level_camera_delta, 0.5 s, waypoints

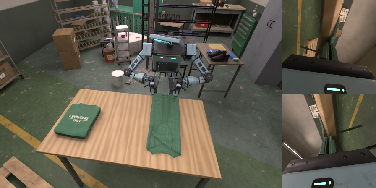R 134 1040 1215, 3 19 -98, 0 98 19, 5. L 380 1037 1183, -32 18 -93, -5 -98 -17, 5. Base. Camera 1045, 1 65 76, 100 -1 0

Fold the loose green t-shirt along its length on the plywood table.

R499500500500500500502 L498500500501500500515 B500500500
